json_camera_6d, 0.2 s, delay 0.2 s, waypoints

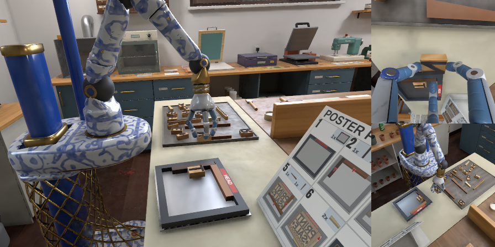R 68 39 858, 8 99 13, 91 -2 -41, 50, tips 0 -35 147, 31 19 147, -25 14 145. Base. Camera 452, -4 -92 -39
{"arm": {"position": [0.068, 0.039, 0.858], "rotation": [0.399, -0.151, 0.904, 0.914, -0.016, -0.406], "gripper": 0.050, "thumb": [0.000, -0.035, 0.147], "index": [0.031, 0.019, 0.147], "middle": [-0.025, 0.014, 0.145]}, "base": [0.000, 0.000, 0.000]}

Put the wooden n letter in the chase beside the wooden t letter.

{"arm": {"position": [0.052, 0.081, 0.752], "rotation": [0.436, -0.144, 0.888, 0.898, 0.002, -0.440], "gripper": 0.035, "thumb": [0.000, -0.030, 0.146], "index": [0.025, 0.014, 0.146], "middle": [-0.025, 0.014, 0.145]}, "base": [0.000, 0.000, 0.001]}
